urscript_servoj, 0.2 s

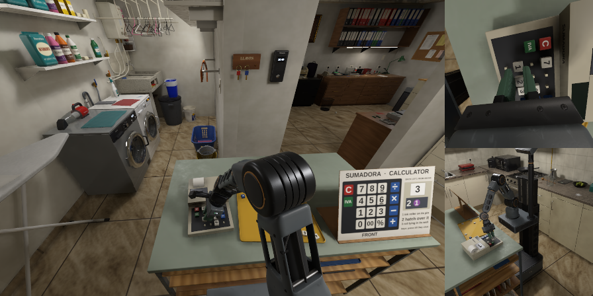R joints -17 24 120 39 37 72, 424 189 68, -3 39 -92, 100 6 -1, 18. Torso joints 497. Base. Camera 28 159 702, 82 -7 -57, -9 -100 0
servoj([-0.3034, 0.4178, 2.0944, 0.6782, 0.6502, 1.2633])
rq_move(207)
set_torso([0.497])
set_base([0.000, 0.000, 0.0000])

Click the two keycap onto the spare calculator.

servoj([-0.3013, 0.4385, 2.0976, 0.7123, 0.6339, 1.2239])
rq_move(255)
set_base([0.000, 0.000, 0.0002])
